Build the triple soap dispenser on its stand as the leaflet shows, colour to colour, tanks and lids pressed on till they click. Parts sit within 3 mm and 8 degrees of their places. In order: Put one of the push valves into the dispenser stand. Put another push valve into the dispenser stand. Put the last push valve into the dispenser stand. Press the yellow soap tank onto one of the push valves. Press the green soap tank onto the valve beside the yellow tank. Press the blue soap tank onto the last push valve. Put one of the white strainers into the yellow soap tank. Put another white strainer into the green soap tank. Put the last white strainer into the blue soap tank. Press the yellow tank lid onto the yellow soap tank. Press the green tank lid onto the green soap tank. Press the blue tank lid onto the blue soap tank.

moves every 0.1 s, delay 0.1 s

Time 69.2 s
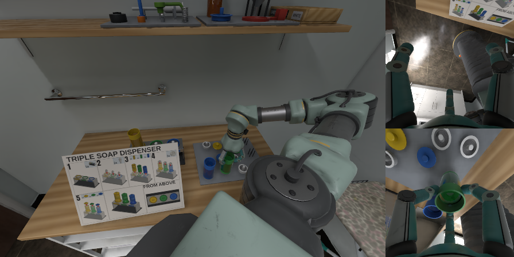C541 R540636355500600500518500402048t500469646i528517646m472517646e602555328 L398552268500600500565500576142t500582647i571459647m429459647e379511202 E450541

R479437506
R471441509500501500500
R462449513
R454458515500502500500
R447469518
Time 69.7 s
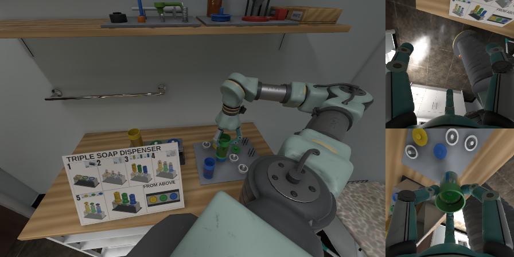C541 R530610358499600501517501402048t500469646i528517646m472517646e597553334 L398552268500600500565500576142t500582647i571459647m429459647e379511202 E450541

R442478519
R439488519500501500500
R438496518500502500500e438499536 Le500500501
R438502517
R438505517500502500500
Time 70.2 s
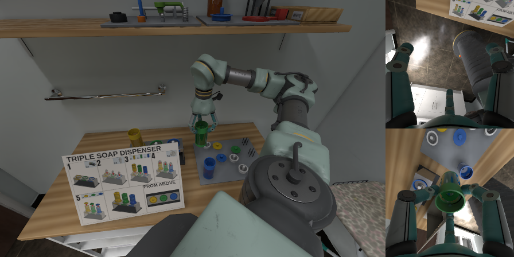C541 R506601367500600500515500401048t500469646i528517646m472517646e574553352 L398552268500600500565500576142t500582647i571459647m429459647e380511202 E450541

R437507516m539475473
R437509515501502500500
R437509514
R438509513
R441510512
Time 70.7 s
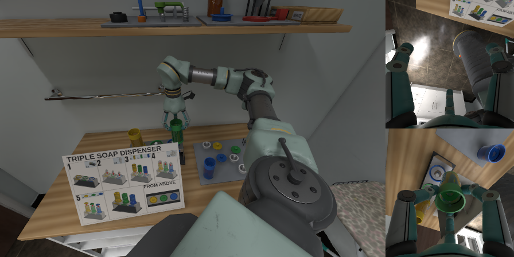C541 R478605375500600500513500401048t500469646i528517646m472516646e547554362 L398552267500600500565500576142t500582647i571459647m429459647e380511201 E450541

R445511510
R454512508501501501500
R463511506
R476510504
R485508501
